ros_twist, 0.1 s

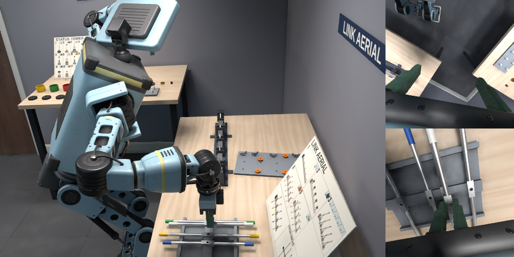R 279 -588 829, 0 0 -100, 36 93 0, 13. L 289 356 1136, 0 0 -100, 0 100 0, 110. Base. Camera 37 -1468 1628, 21 86 -46, 96 -27 -7

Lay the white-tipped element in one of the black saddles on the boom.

right_twist: {linear: {x: 0.128, y: 0.245, z: 0.049}, angular: {x: 0.02, y: 0.02, z: 0.03}}
right_gripper: {position: 0.000}
left_twist: {linear: {x: 0.000, y: 0.000, z: 0.000}, angular: {x: 0.00, y: 0.00, z: 0.00}}
left_gripper: {position: 0.110}
cmd_vel: {linear: {x: 0.000, y: 0.000}, angular: {z: 0.00}}
